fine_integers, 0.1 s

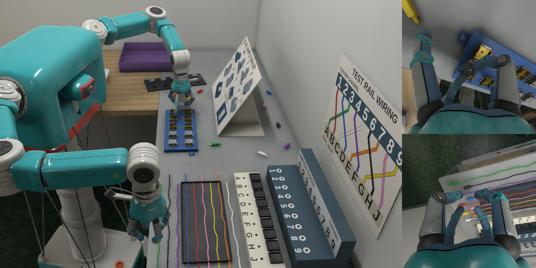R 523 -451 167, -1 0 -100, 68 73 0, 33, tips 0 -23 123, 22 0 123, 0 23 123, -23 0 123. L 384 329 51, 0 0 -100, 100 -4 0, 24, tips 0 19 111, 80 0 120, 0 -17 111, -79 0 120. Base. Camera 762 -992 870, -17 80 -58, 97 22 2
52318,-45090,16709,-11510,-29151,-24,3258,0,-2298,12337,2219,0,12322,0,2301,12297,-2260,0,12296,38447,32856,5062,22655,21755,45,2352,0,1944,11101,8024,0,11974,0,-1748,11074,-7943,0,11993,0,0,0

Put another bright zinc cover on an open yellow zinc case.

52312,-45102,16697,-11511,-29148,-29,3276,0,-2260,12340,2195,0,12296,0,2322,12298,-2203,0,12322,38480,26618,5125,20570,23628,-103,894,0,1637,10938,8008,0,11985,0,-1292,10865,-7932,0,12001,0,4,2
